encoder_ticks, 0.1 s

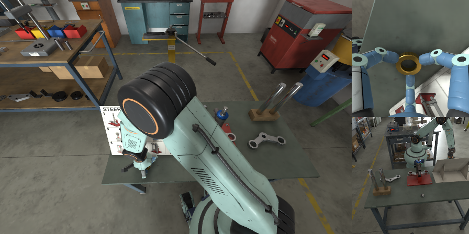R joints -44 39 118 -20 18 71, 274 303 5, 0 0 -100, 99 -15 0, 38, tips 0 -30 133, 22 12 131, -22 13 132. Torso joints 255. Base. Camera 45 193 734, 57 -14 -81, -24 -97 0
1548,2490,3388,1824,2254,2859,38,0,-30,133,22,12,131,-22,13,132,255,0,0,2048

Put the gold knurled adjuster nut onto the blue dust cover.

1553,2430,3408,1858,2291,2763,23,0,-24,130,14,8,127,-13,8,127,255,0,0,2048
